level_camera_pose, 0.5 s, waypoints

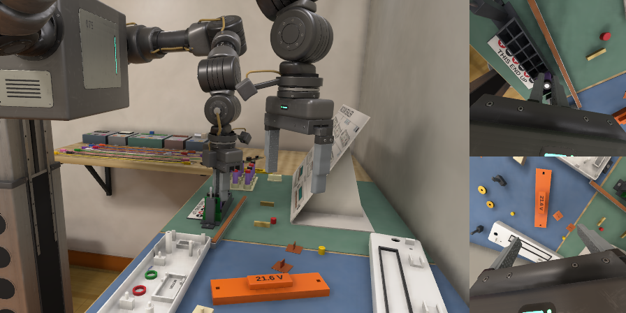R 97 144 508, 0 100 -1, -47 1 88, 110. L -26 275 766, -1 100 1, 57 2 -82, 16. Camera 337, 1 23 97, 100 -3 0
R524536377500600499453501588110 L493569441499600501557502418016

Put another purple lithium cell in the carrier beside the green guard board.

L493569441499600501557502418031
